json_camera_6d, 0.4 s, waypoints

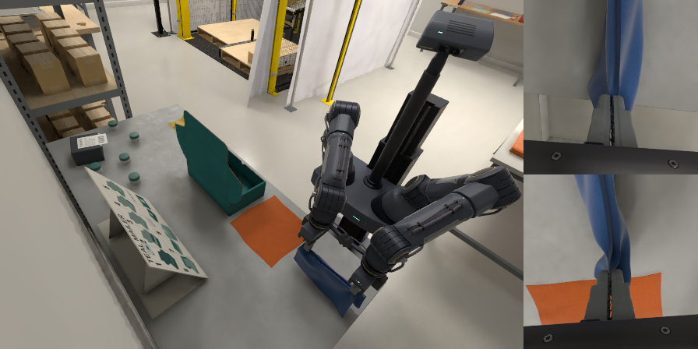R 151 231 897, -15 74 66, -73 36 -58, 2. L 272 332 809, -15 74 66, 73 -37 58, 2. Base. Camera 885, 10 -72 -69
{"right": {"position": [0.151, 0.231, 0.897], "rotation": [0.668, 0.564, -0.486, -0.729, 0.365, -0.579], "gripper": 0.002}, "left": {"position": [0.272, 0.332, 0.809], "rotation": [-0.668, -0.565, 0.485, 0.729, -0.366, 0.579], "gripper": 0.002}, "base": [0.000, 0.000, 0.000]}

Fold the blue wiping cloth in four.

{"right": {"position": [0.169, 0.230, 0.921], "rotation": [0.667, 0.565, -0.485, -0.716, 0.309, -0.625], "gripper": 0.000}, "left": {"position": [0.291, 0.332, 0.832], "rotation": [-0.667, -0.563, 0.488, 0.717, -0.309, 0.624], "gripper": 0.000}, "base": [0.000, 0.000, 0.000]}
